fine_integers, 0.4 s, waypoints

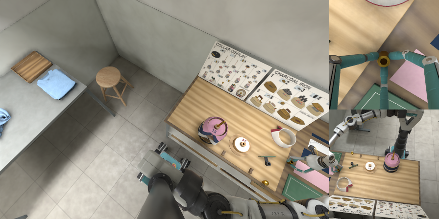R 560 -666 24, 0 0 -100, 10 -99 0, 20, tips 0 -18 199, 14 8 200, -13 8 199. Base. Camera 62 20 1037, 29 22 -93, 58 -82 -1
56018,-66644,2394,-31352,-1592,-16,2024,0,-1793,19922,1436,813,19954,-1303,767,19950,0,0,0

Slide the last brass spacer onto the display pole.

56017,-66575,3041,-31351,-1592,-14,294,0,-387,19520,-317,-175,19288,189,-112,19368,-4,4,0
